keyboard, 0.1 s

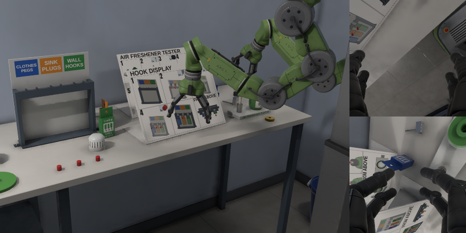R 311 483 1775, -37 85 38, 69 52 -50, 39, tips 18 -27 147, 18 27 146, -18 27 146, -18 -27 146. L 72 555 1398, -3 100 6, 98 5 -22, 126, tips 18 74 147, 18 -74 147, -18 -74 147, -18 74 147. Base. Camera 691, 1 37 93, 100 -3 0

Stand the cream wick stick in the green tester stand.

R> d2 f2 s2 i3 q6 l1 x1
